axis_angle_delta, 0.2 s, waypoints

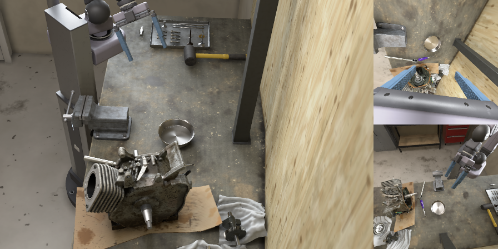R -16 -413 381, -5 -62 -78, 71 -57 41, 128. Camera -946 -1516 1504, 50 47 -72, 72 -70 4

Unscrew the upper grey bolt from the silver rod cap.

position: 0.0 0.0 -2.2
